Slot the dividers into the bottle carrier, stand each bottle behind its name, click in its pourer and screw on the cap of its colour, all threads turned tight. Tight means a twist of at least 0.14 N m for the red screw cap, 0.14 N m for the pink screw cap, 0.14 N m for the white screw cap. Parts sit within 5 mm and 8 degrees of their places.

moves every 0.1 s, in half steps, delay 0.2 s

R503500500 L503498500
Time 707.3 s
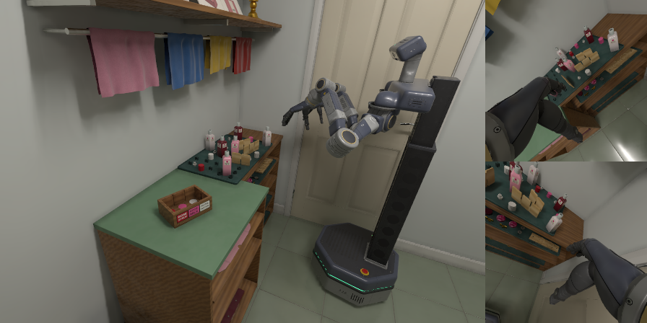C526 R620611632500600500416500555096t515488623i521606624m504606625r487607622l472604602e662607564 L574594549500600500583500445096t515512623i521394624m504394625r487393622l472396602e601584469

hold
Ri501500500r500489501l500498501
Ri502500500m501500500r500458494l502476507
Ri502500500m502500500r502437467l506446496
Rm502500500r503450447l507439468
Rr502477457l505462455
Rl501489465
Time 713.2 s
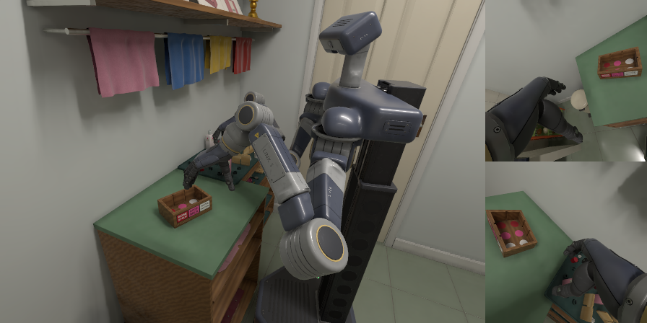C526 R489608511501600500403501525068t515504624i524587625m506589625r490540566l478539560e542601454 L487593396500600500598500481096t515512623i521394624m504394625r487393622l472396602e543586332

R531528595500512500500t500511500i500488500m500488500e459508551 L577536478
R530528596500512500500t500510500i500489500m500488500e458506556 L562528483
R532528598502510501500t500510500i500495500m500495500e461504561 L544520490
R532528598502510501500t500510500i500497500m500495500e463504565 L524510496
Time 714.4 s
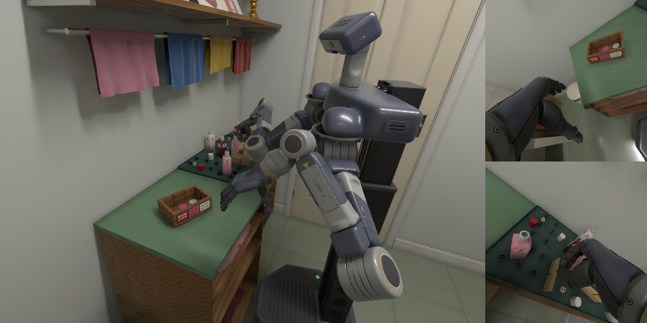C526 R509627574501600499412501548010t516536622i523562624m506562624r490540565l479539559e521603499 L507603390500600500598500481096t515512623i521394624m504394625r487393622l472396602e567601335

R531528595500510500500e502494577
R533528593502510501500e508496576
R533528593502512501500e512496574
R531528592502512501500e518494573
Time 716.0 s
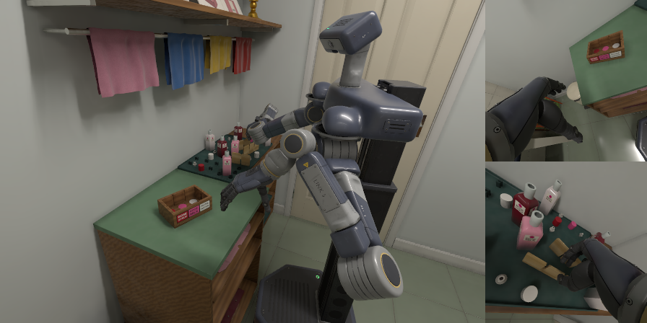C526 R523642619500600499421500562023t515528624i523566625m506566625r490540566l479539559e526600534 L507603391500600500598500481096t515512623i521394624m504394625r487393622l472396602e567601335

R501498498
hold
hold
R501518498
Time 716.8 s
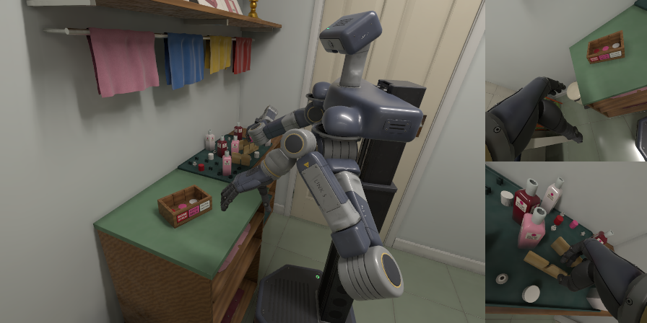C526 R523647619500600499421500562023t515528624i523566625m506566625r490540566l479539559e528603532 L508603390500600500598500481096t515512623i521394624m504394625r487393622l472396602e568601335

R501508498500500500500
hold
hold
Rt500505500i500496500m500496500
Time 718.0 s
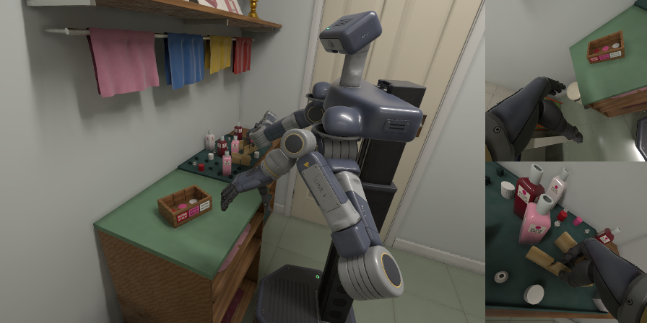C526 R523652619500600500421500561004t515537625i524556626m506557625r490540566l479539559e528605532 L508603390500600500598500481096t515512623i521394624m504394625r487393622l472396602e568601335

Rt500504499i499496499m500500499
Rt502526490i497487495m499492495r500500499l500500499
Rt506544476i494478490m499483489r500500497l501500497
R503496500t509553462i492471483m498476484
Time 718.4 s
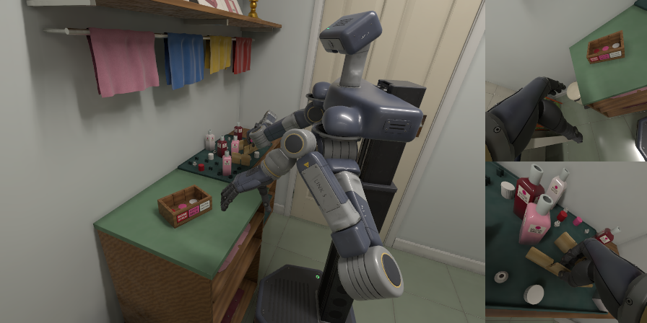C526 R523652619500600500421500561003t515536625i524554626m506555625r490540566l479539559e528605532 L508603390500600500598500481096t515512623i521394624m504394625r487393622l472396602e568601335

R501476498m499475483r500500497e490486502
R500450497t510550463r500500497l501501498e485476503
R496424492l501500498e482470503
R496404486r500500497l500500498e479466501
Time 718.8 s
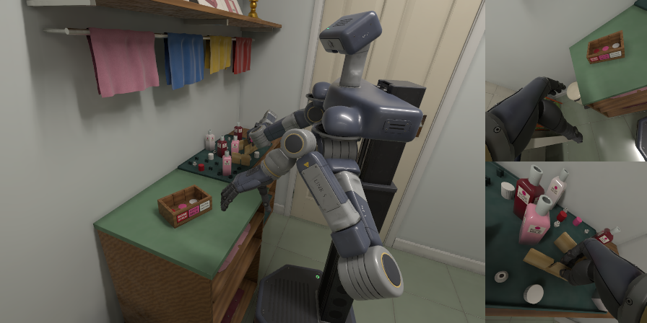C526 R522647619500600500421500561000t515540624i524553626m506555625r490540562l479539556e527602532 L508603391500600500598500481096t515512623i521394624m504394625r487393622l472396602e568600335

R490396477i491471483r500500497l500500498e474462494
R485400465500502500500e473462486
R476410450r500501498l500501498e471468466
R470424435
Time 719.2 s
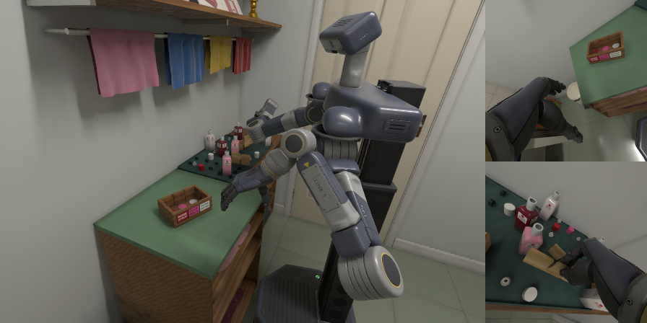C526 R520628615500600500421500562000t515540624i525553626m506555625r490540559l479540553e521595531 L508603391500600500598500481096t515512623i521394624m504394625r487393622l472396602e567600335

R463444421499502502500
R458464412r500501499l500501499
R455482407500502500500e487510407
R453492405500502500500e495514401
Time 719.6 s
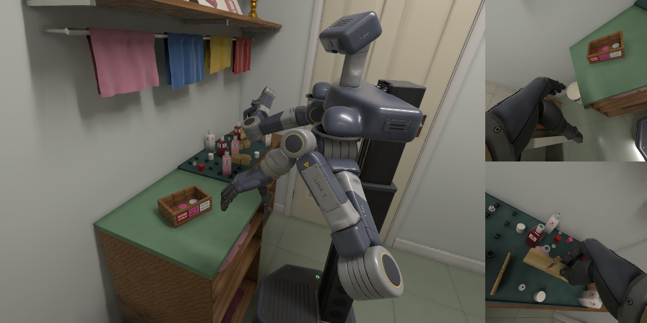C526 R513613600499600500422499563000t515540624i525553626m506555625r490541558l479541552e516593517 L508603390500600500598500481096t515512623i521394624m504394625r487393622l472396602e567600335

R454498404500502503500r499501499e506520400
R456500405500504503500e515522399
R456500405e524520401
R455498407502502501500e531518407
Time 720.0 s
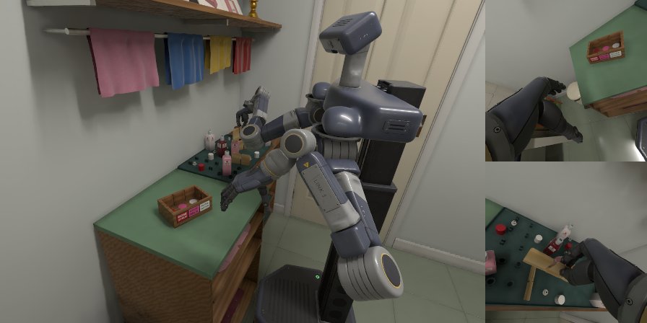C526 R502612578498600501423498564000t515540624i525553626m506555625r490542557l478541551e517597494 L508603390500600500598500481096t515512623i521394624m504394625r487393622l472396602e567600335

R455500407502502501500e539520411
R455500407502502501500e544518417
R453498405500502503500e549516424
R454498404500502503500e550514432
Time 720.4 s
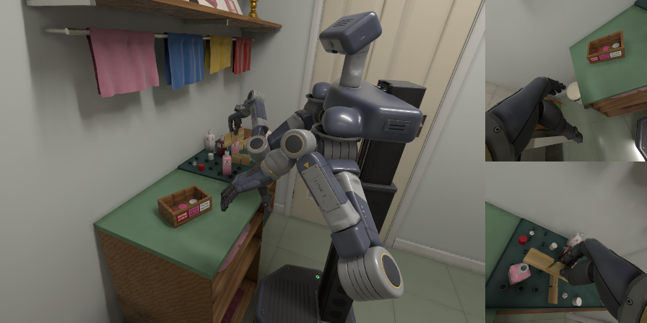C526 R492612557497600503425496566000t515540624i525553626m506555625r490542556l478541551e526601474 L508603390500600500598500481096t515512623i521394624m504394625r487393622l472396602e567600335

R456500405502502501500e551512441
R455498407502502501500e547510448
R455498407500502503500e542506457 L502498501
R455500407500502503500e540504463
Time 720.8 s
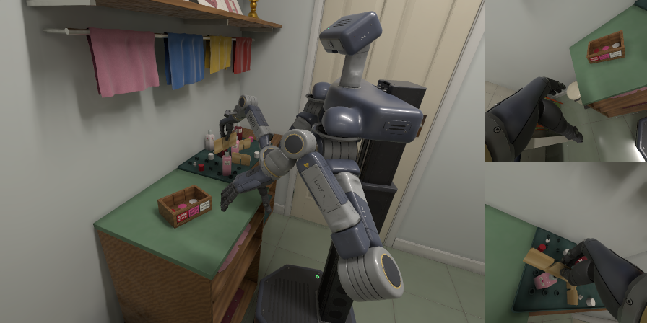C526 R482612536496600504426494567000t515540624i525553626m506555625r490542556l478541551e537604461 L508603390500600500598500481096t515512623i521394624m504394625r487393622l472396602e567600335

R455500407500504503500e535500469
R455498407e529498474
R455498407502502501500e520494478
R455498407503502503500e516490480
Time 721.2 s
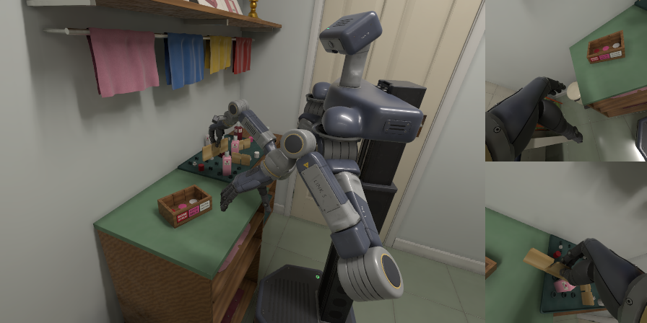C526 R471612515494600505428492569000t515540624i525553626m506555625r490542556l478541551e545604454 L508603390500600500598500481096t515512623i521394624m504394625r487393622l472396602e567600335

R455498407500502503500
R456498405500502503500
R455504407500504503500i491470482r500501499
R455512407
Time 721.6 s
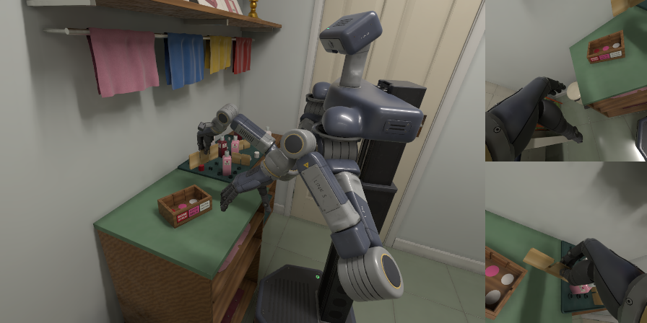C526 R460612494493600507429490570000t515540624i525553626m506555625r490542556l478541551e547602450 L508603390500600500598500481096t515512623i521394624m504394625r487393622l472396602e567600335

R458526412499502502500e489480494
R460542419e490484497
R469562434500502500500
R478578454
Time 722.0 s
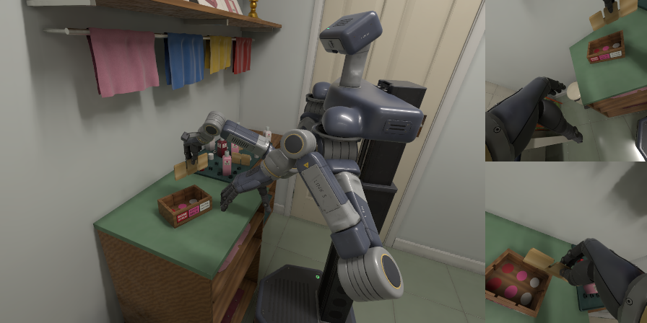C526 R449618471493599508431489571000t515540624i524553626m506555625r490543556l478541551e545598449 L508603390500600500598500481096t515512623i521394624m504394625r487393622l472396602e567600335

R489572476
R498556490
R501528498
hold
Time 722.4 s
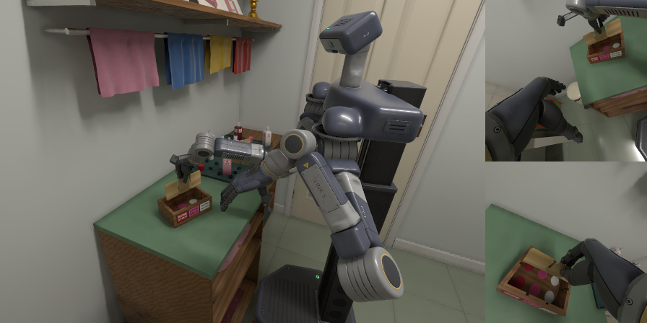C526 R446632464493599508431489572000t515540624i524553626m506555625r490543556l478541551e545601452 L507603390500600500598500481096t515512623i521394624m504394625r487393622l472396602e567600335

hold
hold
hold
hold
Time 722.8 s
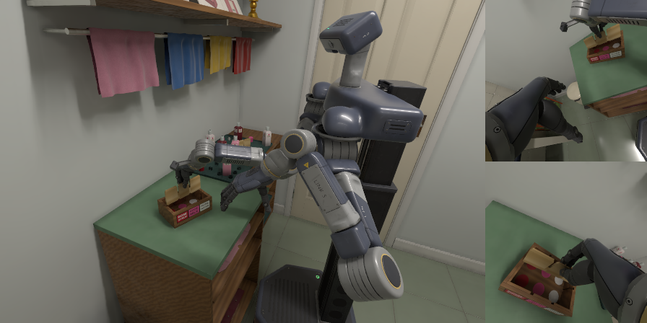C526 R446634464493599508431489572000t515540624i524553626m506555625r490543556l478541551e545602452 L508603390500600500598500481096t515512623i521394624m504394625r487393622l472396602e567600335

R503498503
hold
R503498503
Rt511549464m498474482
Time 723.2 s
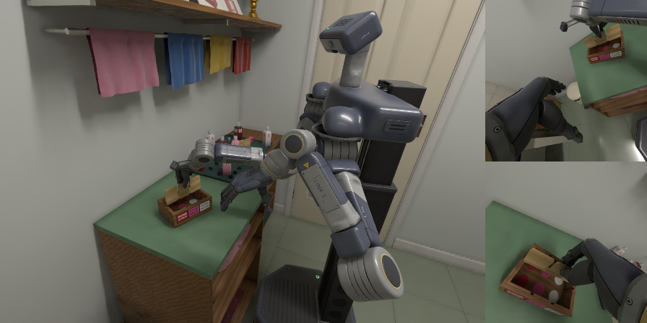C526 R446634464493599508431489572000t515540624i524553626m506555625r490543556l478541551e545602452 L508603390500600500598500481096t515512623i521394624m504394625r487393622l472396602e567600335

hold
R503500503497504500500
R505500507494512498500
R505504507494514498500
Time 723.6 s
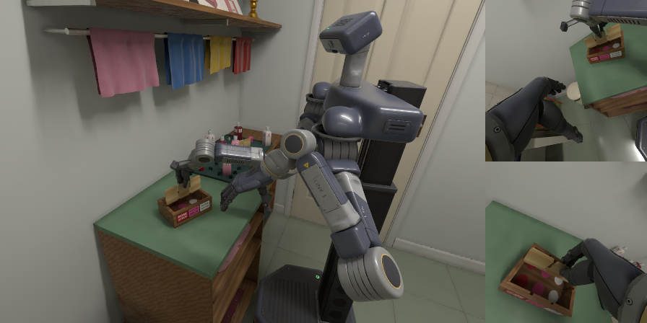C526 R446634464493599508431490572000t515540624i524553626m506555625r490543556l478541551e545602452 L508603390500600500598500481096t515512623i521394624m504394625r487393622l472396602e567600335

R503508505
R503510503
R503510500
R503510500
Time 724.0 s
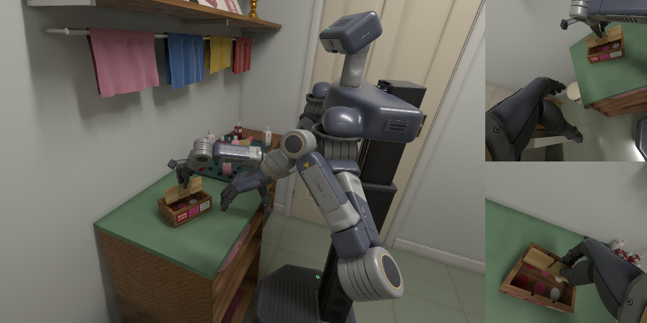C526 R446636465495600505437493577000t515540624i524553626m506555625r490543556l478541551e544601453 L507603390500600500598500481096t515512623i521394624m504394625r487393622l472396602e567600335

R502508501
R502508501
R503510503
R503508503
